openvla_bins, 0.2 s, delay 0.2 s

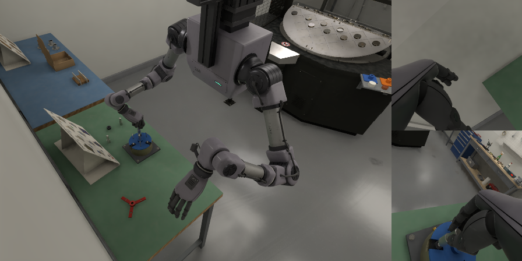R -340 -27 1440, -2 69 72, 99 11 -8, 6, tips 15 36 125, 21 56 126, 5 57 126, -12 42 56, -28 39 51. L -39 239 852, -5 69 73, 74 -46 49, 96, tips 15 12 123, 26 -105 124, 5 -106 125, -16 -106 122, -40 -102 103. Base. Camera 1193, 5 -69 -72

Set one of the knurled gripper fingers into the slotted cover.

128 131 131 128 135 134 0 128 128 128 128 128 128 128 128 128 128 128 128 128 128 128 128 128 128 128 128 128 255 128 128 128 128 128 128 128 128 128 128 128 128 128 128 128 128 128 128
